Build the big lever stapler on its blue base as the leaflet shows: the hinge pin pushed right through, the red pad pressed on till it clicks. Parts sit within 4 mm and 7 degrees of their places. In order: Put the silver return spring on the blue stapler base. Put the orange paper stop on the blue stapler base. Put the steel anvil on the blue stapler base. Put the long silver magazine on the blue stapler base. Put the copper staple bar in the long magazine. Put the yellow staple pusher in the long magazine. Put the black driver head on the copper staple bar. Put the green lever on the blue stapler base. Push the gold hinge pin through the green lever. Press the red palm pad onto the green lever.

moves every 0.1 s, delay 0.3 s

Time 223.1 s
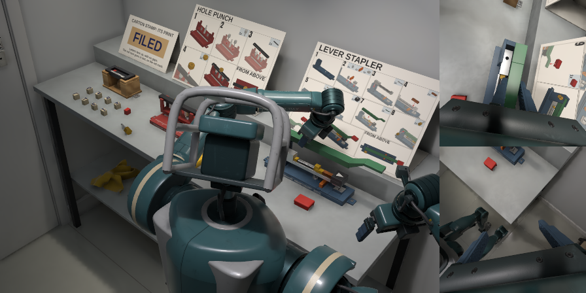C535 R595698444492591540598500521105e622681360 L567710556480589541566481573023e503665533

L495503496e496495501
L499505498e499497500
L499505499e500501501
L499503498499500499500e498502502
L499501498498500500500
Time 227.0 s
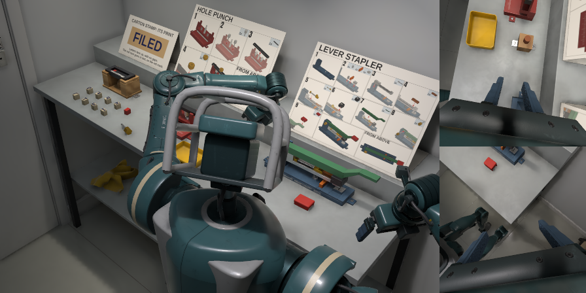C535 R595698444492591540598500521105e622681359 L520711572471591530572500570039e462658540

L452506520501502501500
L452507520500502501500
L452507520500502500500
L452506520500502500500
L452506520500502501500
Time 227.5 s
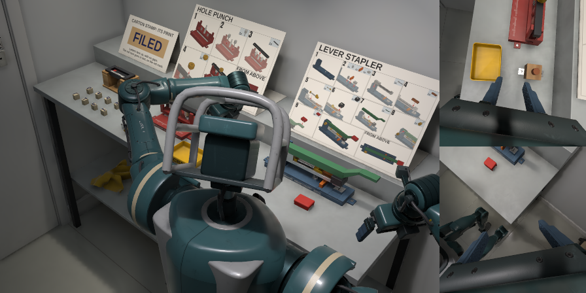C535 R595698444492591540598500521105e622681359 L496714581471590532574500567043e444663538

L452506520501502501504
L452506520501502501500
L452506520501502501500
L453507519500503501500
L452507519500503500503
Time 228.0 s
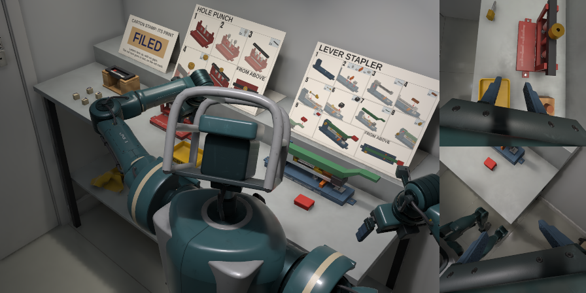C535 R595698444492591540598500521105e622681359 L470718591473590533577500564048e425674532

L451506520501502500500
L452506520501502501500
L452506520
L453506520501502501500
L456507518501502501500
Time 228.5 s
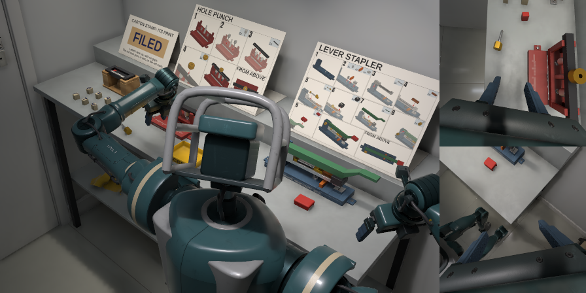C535 R595698444492591540598500521105e622681359 L441722602474590535580500560050e412686524

L462507515501502500503
L476510510
L490512505
L498508502
L500503500
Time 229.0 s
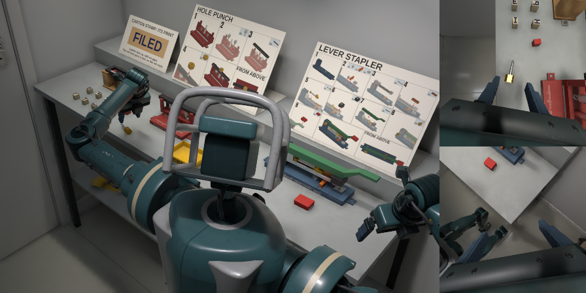C535 R595698444492591540598500521105e622681360 L420726611475590537582499557053e409689521

hold
hold
hold
L501509499
L501517499
L500522499
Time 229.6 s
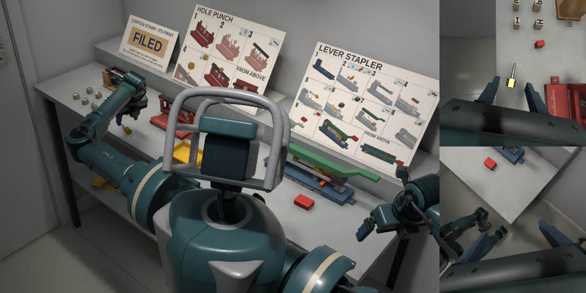C535 R595698444492591540598500521105e622681360 L419728611475589537582499557053e409689520

L501521499
L501517499
L501511500
L500505500
hold
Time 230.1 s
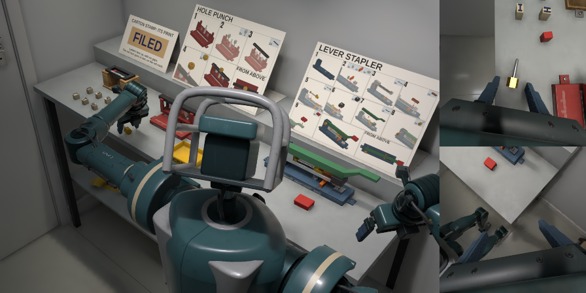C535 R595698444492591540598500521105e622681360 L419738610475589537582500557053e408690520

L500500500
L500500500499500500460
L500500500499500500460
L500500500500500500460
L500500500500500500460
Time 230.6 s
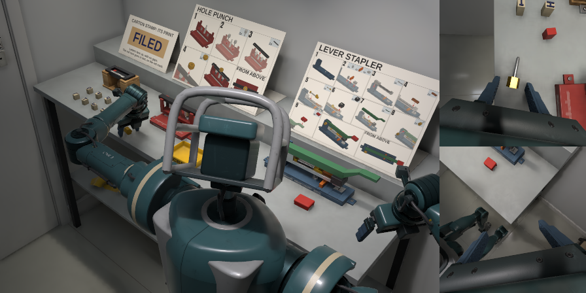C535 R595698444492591540598500521105e622681360 L419739610475590537582500557050e409690520

hold
hold
hold
hold
L506489497500502500500
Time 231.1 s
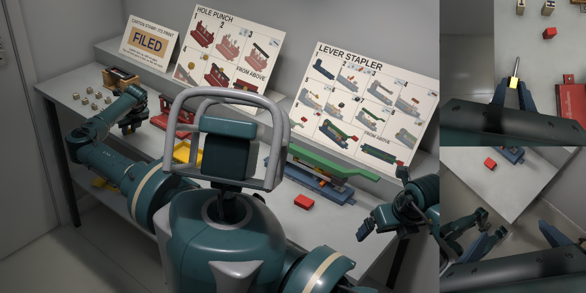C535 R595698444492591540598500521105e622681360 L419740610475590536582500557024e409690520

L515479493500504500500
L529478485501509500500
L540484478500513500500
L546488474500515500500
L548490474500516500500
L548490474499516500500e500502499
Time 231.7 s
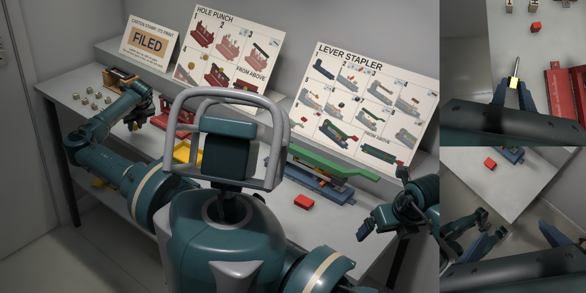C535 R595698444492591540598500521105e622681360 L431731605479589540589500547024e407692518

L548489474499516500500e503501503
L548489474500515500500
L547489474500515500500
L548489474499516500500
L548489475499516500500
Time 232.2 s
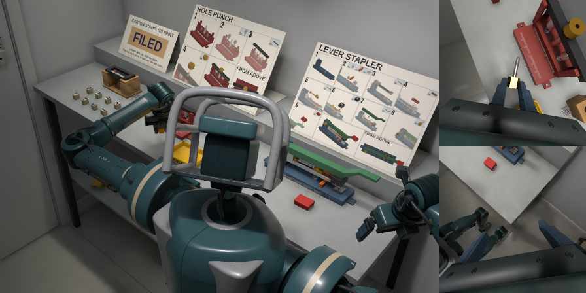C535 R595698444492591540598500521105e622681360 L457726591491589544598500519024e407692518

L547489475499516500500
L547489475500516499500
L547489474500515499500
L548489474499515500500e519479515
L548489475500516500500e522476515
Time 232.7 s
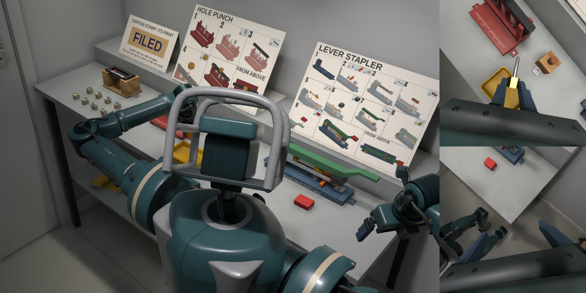C535 R595698444492591540598500521105e622681360 L482719578504589545599500490024e413685524

L547489475500516500500
L546489474499516500500
L547489474500516499500
L547489475500515499500
L547490475500515500500e533477510
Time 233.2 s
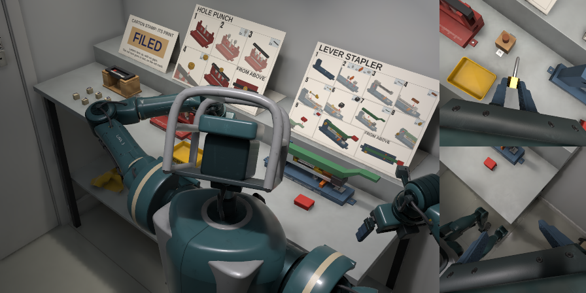C535 R595698444492591540598500521105e622681360 L506714566515590542593501464024e422676531

L545495476500515500500
L541501478500514500500
L529513484499510499500
L517522490499506499500
L507524496
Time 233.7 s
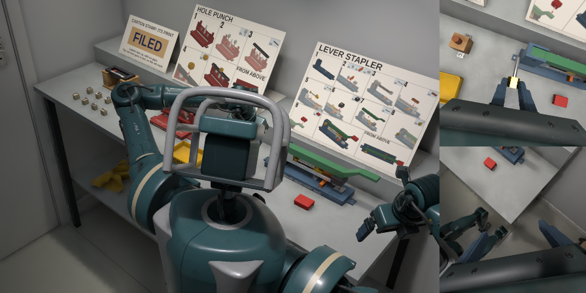C535 R595698444492591540598500521105e622681360 L533710551527590535578501438024e443663538

L503519499
L500510500
hold
hold
L500500500
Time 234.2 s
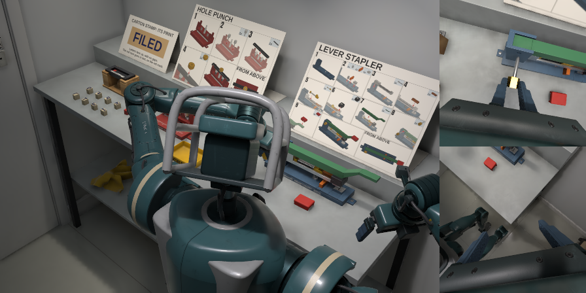C535 R595698444492591540598500521105e622681360 L538720549529590533575500434024e447666540

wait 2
L501499501
L503499503
L505499505
L506499506
L506499507e505496500
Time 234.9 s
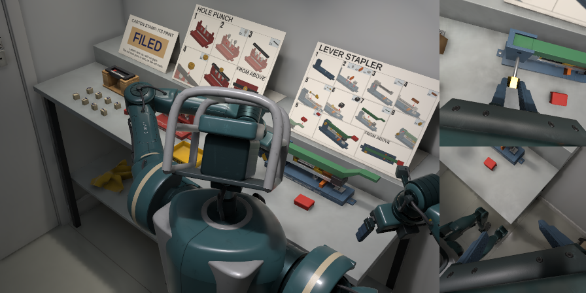C535 R595698444492591540598500521105e622681360 L538720550529590533575500434024e448666540

L507500508
L509500510
L510500511
L511500511
L510500510501500499500
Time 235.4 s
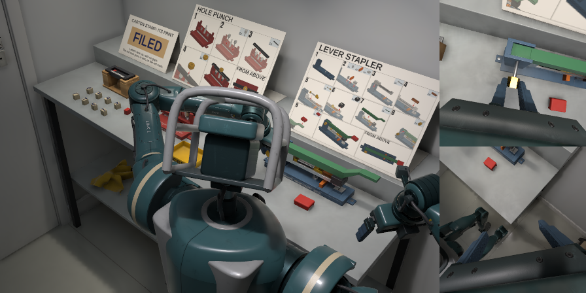C535 R595698444492591540598500521105e622681360 L542720554529590533575500434024e451665541

L507500508502501498500
L505500505502501498500
L503500504502500498500
L502500503
L502500502501500499500
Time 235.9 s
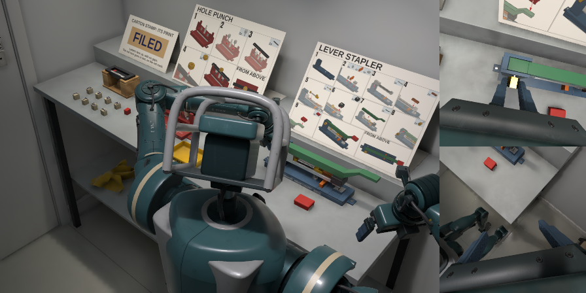C535 R595698444492591540598500521105e622681360 L546720559531589534574500433024e455666541

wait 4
L501500501
L500500500500500500511
hold
hold
hold
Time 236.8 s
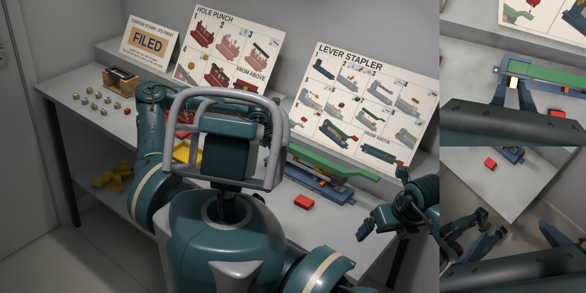C535 R595698444492591540598500521105e622681360 L546720559532588536575500433024e455666542

hold
hold
L500487499
L502474496500500500509
L508471484e509483495
L514478471499499501520
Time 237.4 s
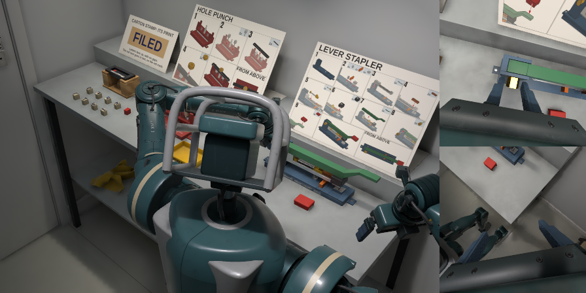C535 R595698444492591540598500521105e622681360 L546718559532588535575500433035e454665541

L517494462
L519508458499499501513
L520516457
L520517457499499501512e537492495
L520518457
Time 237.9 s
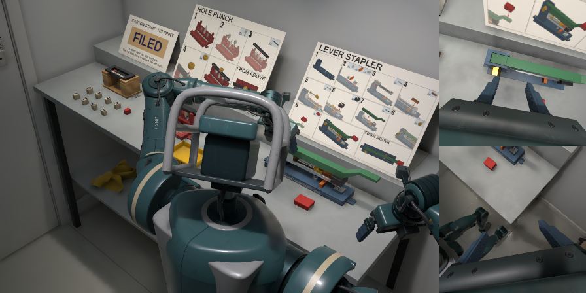C535 R595698444492591540598500521105e622681360 L553710546531589535575500434059e461659540

L519518459499500500506
L515523467499500500500
L510527478
L505524489499500500500
L501517496
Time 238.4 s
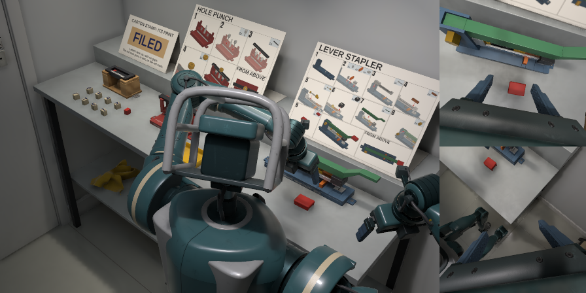C535 R595698444492591540598500521105e622681360 L564721522529589534576500435080e484656537

L500509499
hold
hold
hold
hold
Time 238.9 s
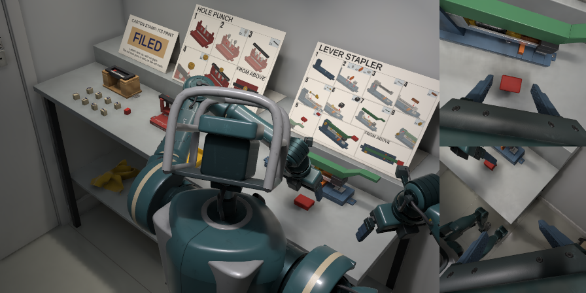C535 R595698444492591540598500521105e622681360 L566729519529590534576500435080e488660537

L500510500e503501499
L500520500
L500521499
L500515499
L500508500
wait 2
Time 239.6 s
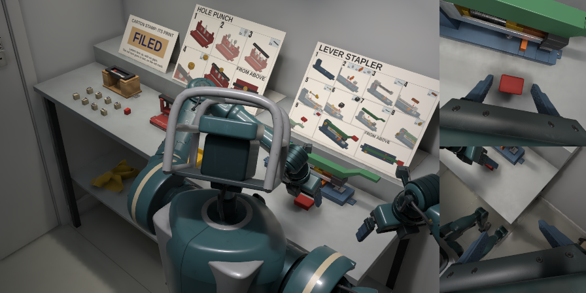C535 R595698444492591540598500521105e622681360 L566736519529590534576500436080e490663537

L500500500500499500460
L500500500500499500460
L500500500500500500460
L500500500500500500460
L500500500500500500460
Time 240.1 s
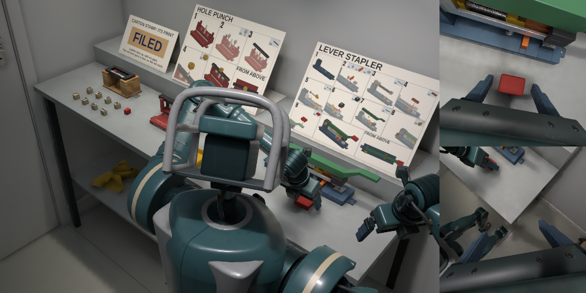C535 R595698444492591540598500521105e622681360 L566737519528590534577500436074e490663538

L500500500500500501460
L500500500500500500490
L500500500500500500490
L499500500500500500490
hold
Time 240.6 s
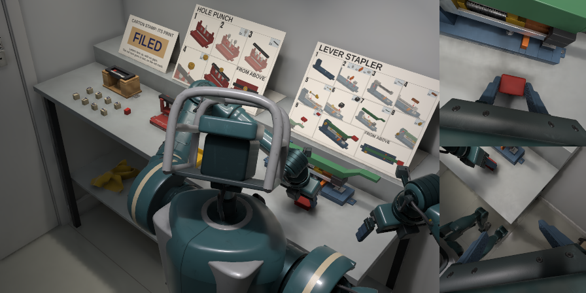C535 R595698444492591540598500521105e622681360 L566737519528590534577500436051e490663538

L500500500
hold
hold
L501487500
L501472500
L505461500
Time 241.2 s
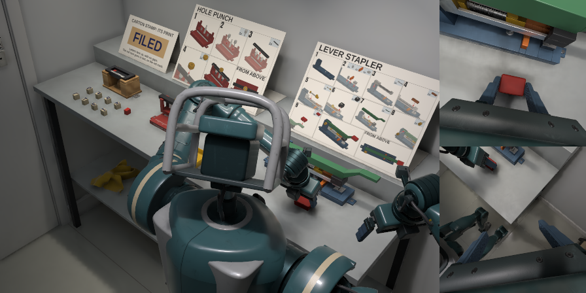C535 R595698444492591540598500521105e622681360 L566737519528590534577500436051e490663538

L509456499501500499500e498478491
L516455498502500499500
L523457497503501498500
L531463497503501497500
L537468496504501497500
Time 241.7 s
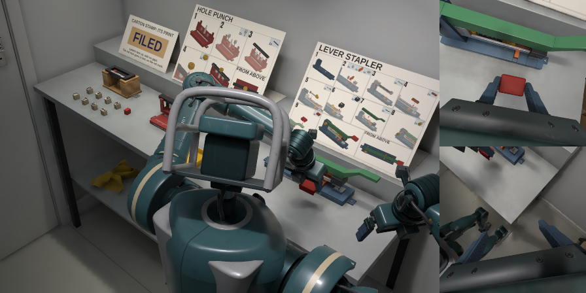C535 R595698444492591540598500521105e622681360 L570717518529589535577500436051e489654534

L542474495504501496500
L545479495505501496500
L546483495505501495500
L545485494505501495500
L538496495504501496500
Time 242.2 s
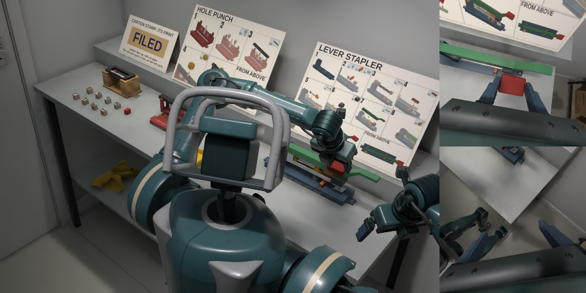C535 R595698444492591540598500521105e622681360 L587702517534585539576500435051e499649527

L530508497503501497500
L517515499
L506514500
L500508500
hold
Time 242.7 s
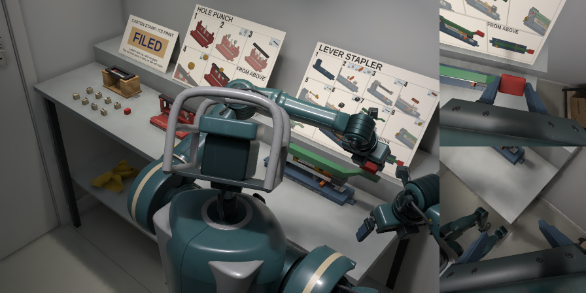C535 R595698444492591540598500521105e622681360 L608701514539580545575501434051e516652516

L500501500
hold
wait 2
L500503500
L500506500500500499500e499499500
L500507500
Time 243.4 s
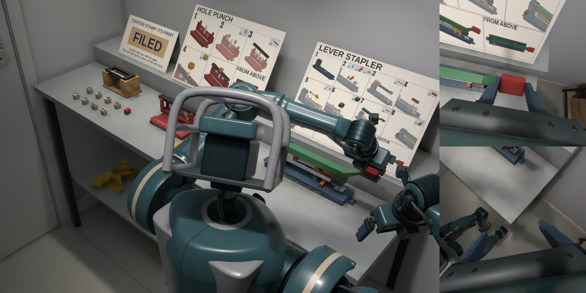C535 R595698444492591540598500521105e622681360 L608703515540580545575500434051e516653516

L500505501
L501504502
L502502503499500501500
L503502502496500504500
L502503501493500507500
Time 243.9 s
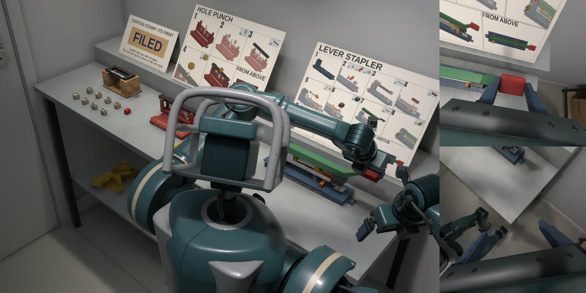C535 R595698444492591540598500521105e622681360 L608706515540580545575500434051e516654517

L501503501491500508500
L500504500491500508500
L500507500495500505500
L500511500
L499512500
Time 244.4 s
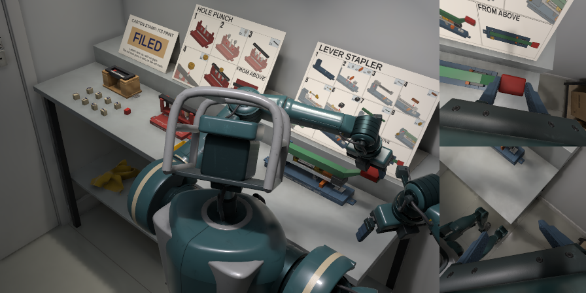C535 R595698444492591540598500521105e622681360 L609707516531589534575500434051e520658516

L499515500
hold
L500513501
L500506501
L500499501
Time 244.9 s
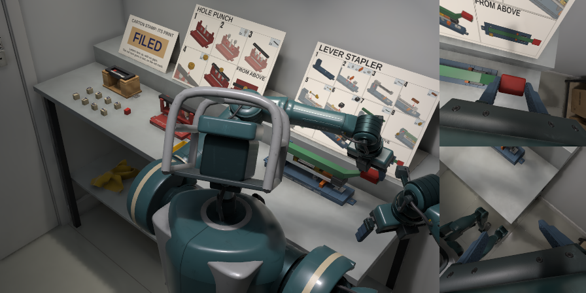C535 R595698444492591540598499521105e622681360 L609708515531589534575500433051e520658516

L499495502498500500500
L498492501498500498500
L499494500
L500497500
hold
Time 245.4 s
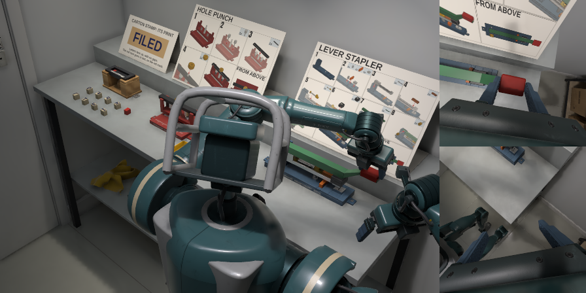C535 R595698444492591540598500521105e622681360 L608707516531590532574498433051e519658516

hold
hold
L500502500501500501500
L501505499501500502500
L500505499
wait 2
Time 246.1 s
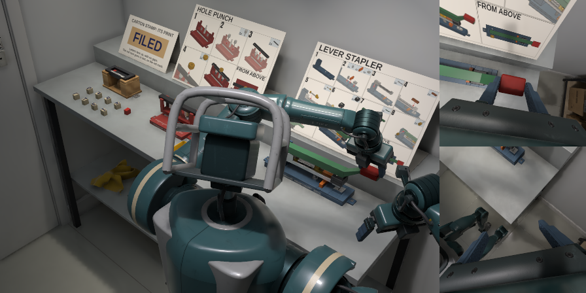C535 R595698444492591540598500521105e622681360 L608706516531590532574498433051e519658516

hold
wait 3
L500501501
hold
hold
hold
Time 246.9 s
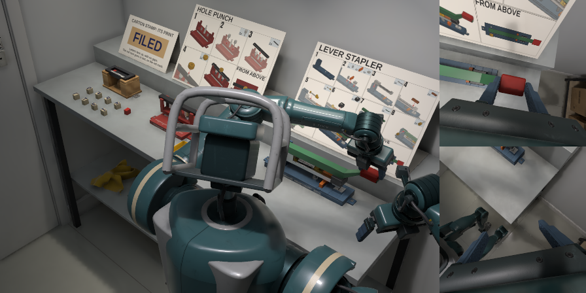C535 R595698444492591540598500521105e622681360 L609707516530590532574499433051e520658516

L500501500500500500511
L500500500
hold
hold
hold
hold
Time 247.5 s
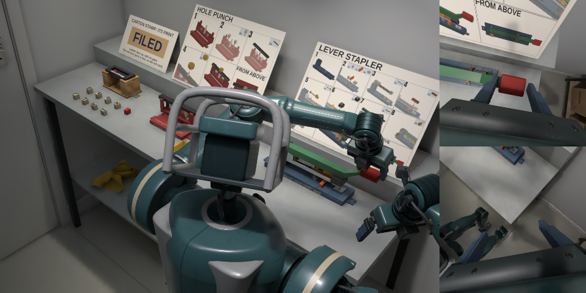C535 R595698444492591540598500521105e622681360 L609708516530590533574500433062e520658516

hold
hold
hold
L500499500
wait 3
L499487500
L494475501500500500505
L478475503
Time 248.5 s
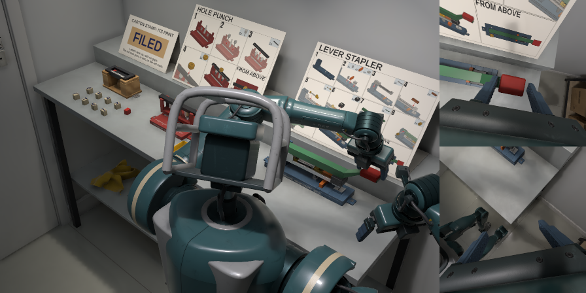C535 R595698444492591540598500521105e622681360 L609707516530590533574500433062e520658516

L462484506500500501506
L454492507
L451498507499500501505
L449500507
L448501507499500501505e455494520
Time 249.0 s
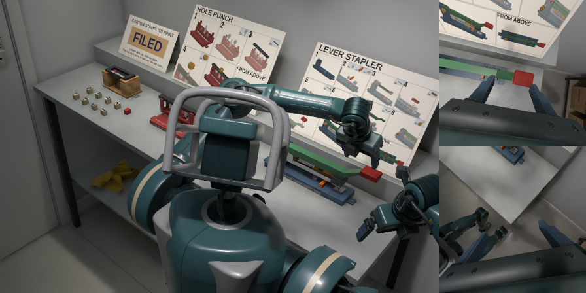C535 R595698444492591540598500521105e622681360 L595697517530590533574500433073e508651523

L449501507e455495517
L449502507499500501506
L449501507
L449501507499499501505
L450501507
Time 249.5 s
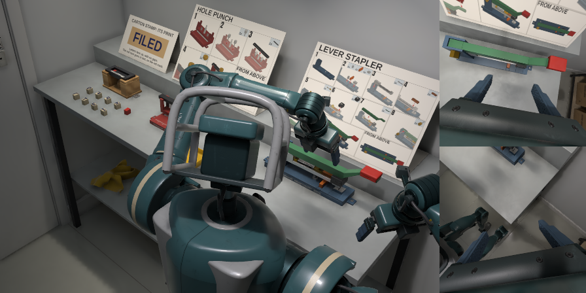C535 R595698444492591540598500521105e622681359 L568697521529590531574499433089e483649533

L449501507500500502505
L449501507
L450501507499500501504e450513498
L454501506
L460501505
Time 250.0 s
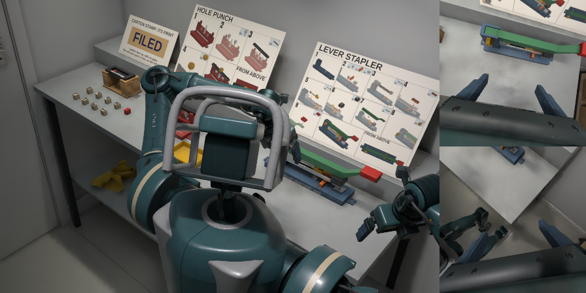C535 R595698444492591540598500521105e622681359 L540698524528591531574500433099e457654537

L471501504
L481500503500499502500
L490500502
L497500501500500501503
hold
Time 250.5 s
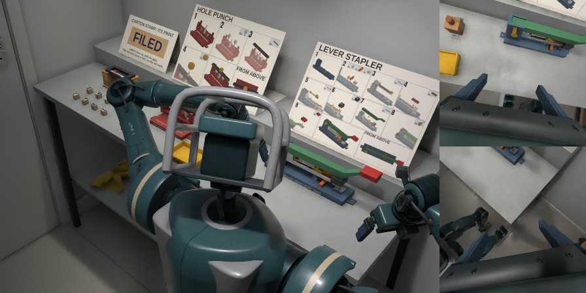C535 R595698444492591540598500521105e622681359 L522698526528591530574499433103e439661535

hold
hold
hold
hold
hold
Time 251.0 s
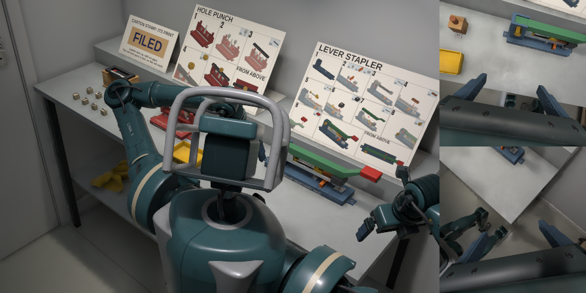C535 R595698444492591540598500521105e622681360 L521698526527591530574500433106e437661535

hold
hold
hold
hold
hold
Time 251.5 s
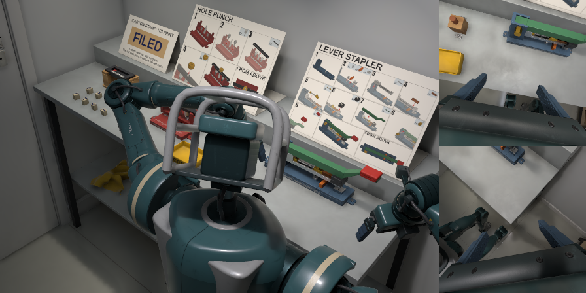C535 R595698444492591540598500521105e622681360 L521698526527591530574500433106e437661535

done
